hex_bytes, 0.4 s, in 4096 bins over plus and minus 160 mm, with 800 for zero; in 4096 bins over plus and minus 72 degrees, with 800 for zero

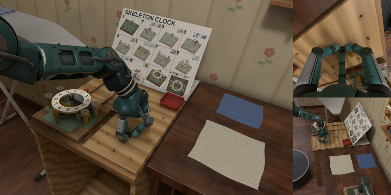R -10 480 481, 0 100 1, -100 0 -3, 21, tips 0 -18 153, 16 9 153, -17 10 152. Base. Camera 1263, 5 58 81, 100 -9 0

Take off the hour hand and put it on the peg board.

7FF8007A7800800800D3D8008008008008008008117F6800800800800
